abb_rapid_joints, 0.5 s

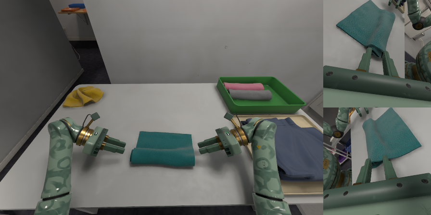R joints 22 8 11 104 137 -149 -164, 429 -157 62, -8 89 -46, 90 -14 -42, 27. L joints 22 7 11 103 136 -150 -165, 433 156 58, -7 -88 -47, -90 -14 41, 26. Torso joints 236. Base. Head 0 45. Camera 192 0 522, 71 0 -71, 0 -100 0
T_ROB_R: MoveAbsJ [21.7,8.4,11.1,103.9,137.2,-148.8,-164.3], vmax, fine, tool0;
T_ROB_R: g_MoveTo 26.6;
T_ROB_L: MoveAbsJ [22.2,7.5,11.4,103.1,136.0,-149.6,-165.2], vmax, fine, tool0;
T_ROB_L: g_MoveTo 26.2;
Set_torso [235.9];
Set_base [0.0,0.0,0.0];
Set_head [-0.1,45.0];

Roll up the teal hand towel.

T_ROB_R: MoveAbsJ [21.8,10.3,10.5,103.7,137.6,-146.9,-159.6], vmax, fine, tool0;
T_ROB_L: MoveAbsJ [22.3,9.2,10.8,102.9,136.3,-147.8,-160.4], vmax, fine, tool0;
Set_base [0.0,-0.1,0.0];
Set_head [0.0,45.1];
